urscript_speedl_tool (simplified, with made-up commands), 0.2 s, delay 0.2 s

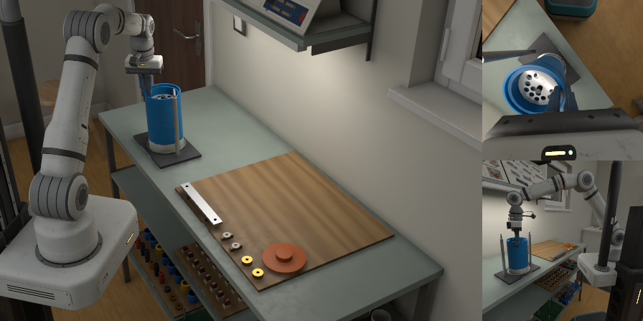R -301 890 1775, 1 100 1, -100 1 8, 9. Base. Camera 1099, 0 54 84, 100 0 0

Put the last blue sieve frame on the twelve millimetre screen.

speedl(in_tool([0.000, 0.000, 0.000, 0.00, 0.00, 0.00]), a=5)
rq_move(190)
set_base([0.000, 0.000, 0.00])
